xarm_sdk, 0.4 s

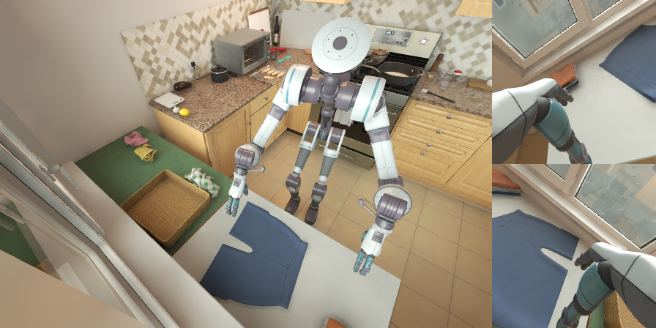R 716 -224 894, 0 0 -100, 100 0 0, 119, tips 21 -14 152, 30 130 154, 6 130 155. L 707 373 899, 0 0 -100, -100 0 0, 119, tips 21 14 152, 30 -130 154, 6 -130 154. Base. Camera 1269 160 1859, -60 -36 -71, -48 88 -4
right.set_servo_cartesian([716.4, -224.2, 894.5, 179.8, -0.1, 90.0])
right.set_gripper_position(850)
right.move_thumb(21.3, -13.6, 151.9)
right.move_index(30.0, 129.6, 153.6)
right.move_middle(5.7, 130.3, 154.5)
left.set_servo_cartesian([706.7, 372.9, 899.2, -179.8, 0.1, -90.0])
left.set_gripper_position(850)
left.move_thumb(21.4, 13.5, 151.9)
left.move_index(30.0, -129.6, 153.6)
left.move_middle(5.8, -130.1, 154.5)
base.move(0.0, 0.0, 0.0)

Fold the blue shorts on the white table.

right.set_servo_cartesian([718.5, -223.4, 893.0, 180.0, 0.0, 90.0])
left.set_servo_cartesian([708.8, 373.7, 897.1, -180.0, 0.0, -90.0])
base.move(-34.2, -13.5, 0.0)
